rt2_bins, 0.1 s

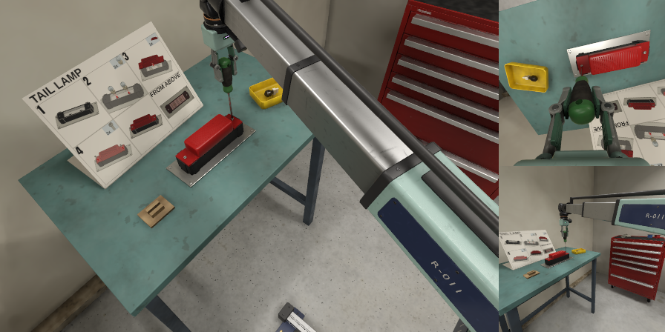R 860 -239 224, 0 0 -100, 16 99 0, 33. Base. Camera 298 238 733, 46 -43 -78, -74 -67 -7

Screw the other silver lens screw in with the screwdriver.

0 128 128 128 128 128 170 207 128 128 128
